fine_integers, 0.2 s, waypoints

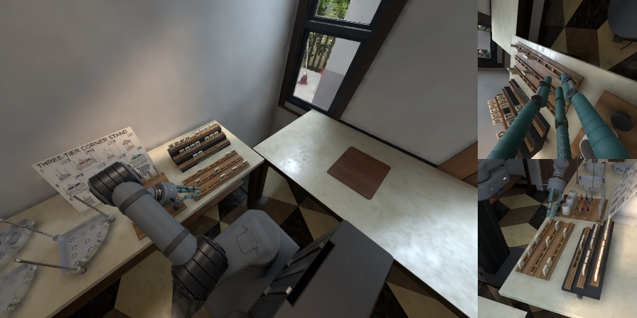R 467 23 65, -3 -72 -69, -86 38 -35, 26. Base. Camera -1 118 820, 49 -42 -76, -65 -76 0
46653,2317,6474,12469,-22402,9284,2564,0,0,0

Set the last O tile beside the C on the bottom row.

46682,1871,5779,12469,-22422,9283,2565,10,13,-1
